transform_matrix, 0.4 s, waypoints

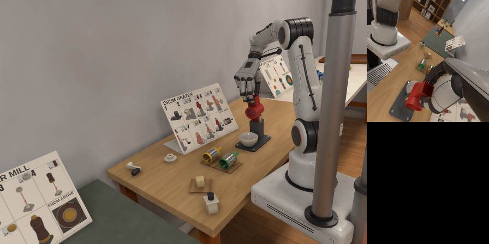R 485 -204 1060, -6 -4 -100, -15 99 -3, 37, tips 21 35 177, 34 93 178, 9 94 178, -14 61 80, -31 59 72. Base. Camera -344 793 1480, 77 -52 -37, -59 -80 -11
matrix: -0.986 -0.155 -0.057 0.485 -0.153 0.987 -0.040 -0.204 0.063 -0.031 -0.998 1.060; gripper: 0.037; thumb: 0.021 0.035 0.177; index: 0.034 0.093 0.178; middle: 0.009 0.094 0.178; ring: -0.014 0.061 0.080; little: -0.031 0.059 0.072
base: 0.000 0.000 0.000

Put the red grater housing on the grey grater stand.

matrix: -0.988 -0.154 -0.025 0.480 -0.154 0.988 -0.001 -0.211 0.025 0.003 -1.000 1.045; gripper: 0.022; thumb: 0.024 0.061 0.170; index: 0.032 0.079 0.174; middle: 0.008 0.082 0.174; ring: -0.015 0.060 0.079; little: -0.030 0.059 0.072
